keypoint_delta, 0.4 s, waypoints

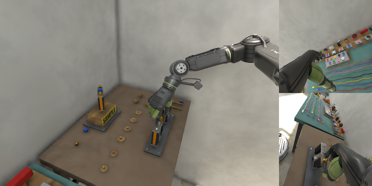R 100 441 513, 0 100 0, -73 0 -68, 10, tips 18 29 106, 18 64 108, 6 44 74, -10 40 66, -22 39 60. L -135 165 -165, 0 100 0, 99 0 -14, 96, tips 15 12 123, 21 -106 124, 4 -106 125, -13 -107 122, -28 -104 102. Base. Camera 547, 2 52 85, 100 -3 0

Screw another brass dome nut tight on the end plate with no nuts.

R500500500496500496505500505t500501500i501491500m500500500r500500500l500500499 L500500500500500501500500501 B500500500
